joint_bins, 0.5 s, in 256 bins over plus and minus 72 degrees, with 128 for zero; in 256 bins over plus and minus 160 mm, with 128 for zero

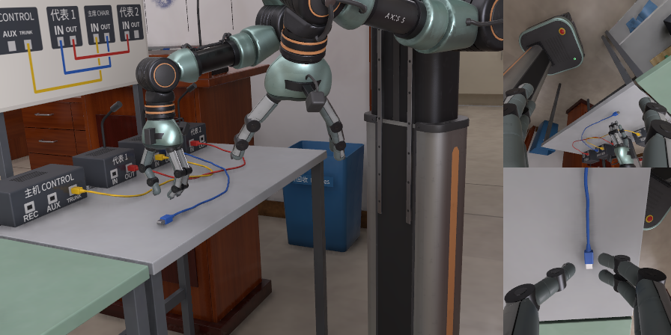R joints -13 3 94 4 -79 -118, 344 -250 850, 4 2 -100, -47 88 0, 28, tips 0 -23 145, 12 22 147, -12 22 146. L joints -14 1 120 24 -108 165, 317 156 999, -7 -36 -93, 93 -36 7, 126, tips 0 75 145, 12 -74 147, -12 -74 147. Torso joints 932. Base. Camera 792 827 1194, -50 -82 -26, -84 53 -6

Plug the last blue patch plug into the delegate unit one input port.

133 127 107 128 144 128 58 128 128 128 128 128 128 128 128 128 128 128 128 128 128 128 255 128 128 128 128 128 128 128 128 128 128 128 128 128
